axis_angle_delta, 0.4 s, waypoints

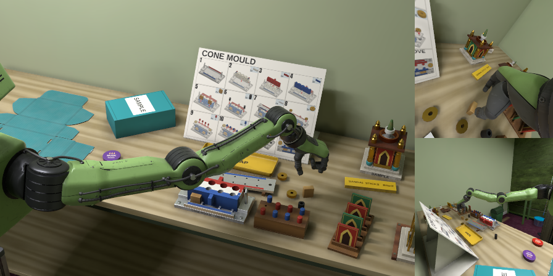R 646 -610 95, 4 0 -100, 60 -80 2, 28, tips 15 17 124, 15 76 125, 6 44 74, -10 41 66. Base. Camera -717 -1021 1180, 72 39 -57, 49 -87 1

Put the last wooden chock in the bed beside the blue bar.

position: -0.1 0.1 -4.5; rotation: 0.33 -0.10 -0.94 1.5; gripper: 2.8; thumb: 0.1 0.0 0.0; middle: 0.0 0.0 0.0; ring: 0.0 0.0 0.0
base: 0.0 0.0 0.0
